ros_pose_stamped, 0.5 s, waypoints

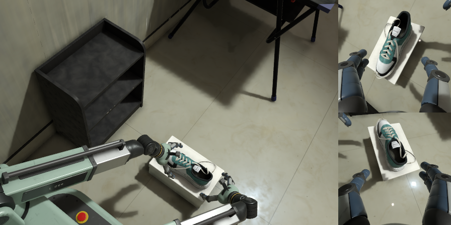R 634 -302 268, 31 59 -74, 94 -29 17, 112, tips 0 -65 145, 12 64 147, -12 64 146. L 620 -105 284, 43 -37 -82, -87 -42 -27, 120, tips 0 69 146, 12 -68 147, -12 -67 147. Camera 49 -318 1571, 49 25 -84, 58 -81 10
right_pose: {position: {x: 0.6342, y: -0.3020, z: 0.2679}, orientation: {x: -0.732, y: -0.580, z: -0.327, w: 0.145}}
right_gripper: {position: 0.1116}
right_thumb: {thumb_x: 0.0000, thumb_y: -0.0649, thumb_z: 0.1450}
right_index: {index_x: 0.0115, index_y: 0.0638, index_z: 0.1469}
right_middle: {middle_x: -0.0115, middle_y: 0.0637, middle_z: 0.1465}
left_pose: {position: {x: 0.6197, y: -0.1051, z: 0.2841}, orientation: {x: 0.788, y: -0.539, z: 0.297, w: 0.034}}
left_gripper: {position: 0.1198}
left_thumb: {thumb_x: 0.0000, thumb_y: 0.0695, thumb_z: 0.1459}
left_index: {index_x: 0.0115, index_y: -0.0676, index_z: 0.1467}
left_middle: {middle_x: -0.0115, middle_y: -0.0672, middle_z: 0.1471}

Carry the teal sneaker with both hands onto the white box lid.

finished: true
